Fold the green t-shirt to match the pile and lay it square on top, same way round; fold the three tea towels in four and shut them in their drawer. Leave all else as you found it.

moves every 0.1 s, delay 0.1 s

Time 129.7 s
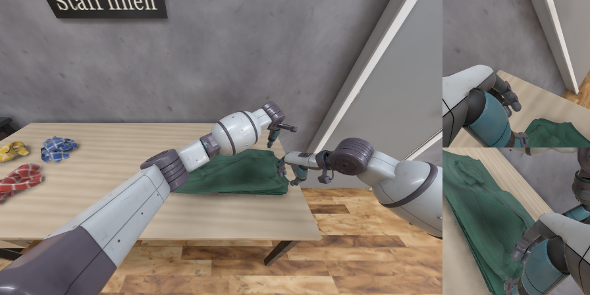C543 R570630345499600501446498584035t521530653i530586654m506586654e662584238 L566630403501600502453502412038t522472653i530413655m506413655e452594323 E500543

R494492506 L464493493t500498500i500502500m500501500e463502499
R493492508 L459492492t499502500i500499500e459504497
R491491510 L457493490t499505501e457505495
R488491511 L455493489m500499500e457503493
R486491512500499499500 L455494489e457503491
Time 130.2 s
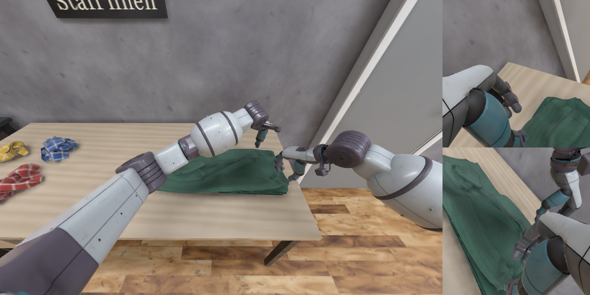C543 R567625349499600501446498584036t521530653i530586654m506586654e658588245 L546626399501600503453503412035t521470653i530414654m506414654e430596321 E500543

R485493512 L456496489e458502490
R484495512 L455498489
R483496514 L455497489
R481497514 L456498487
R480499514 L456500486499501500500
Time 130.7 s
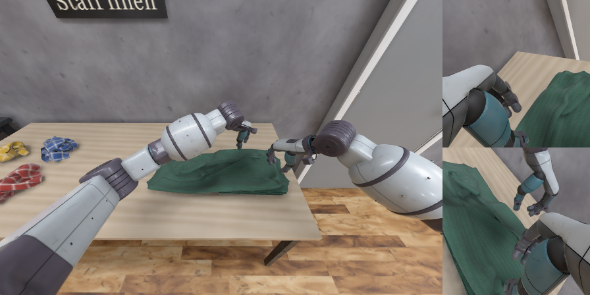C543 R558622356499600501445499584036t521530653i530586654m506586654e651596256 L522624392501600502453503412036t521470653i530414654m506414654e408598314 E500543

R478499516 L455500487e458498482
R474500519 L453502485e457496480
R471500521 L452501484
R467501523 L452502483499501500500
R464501524 L452503483
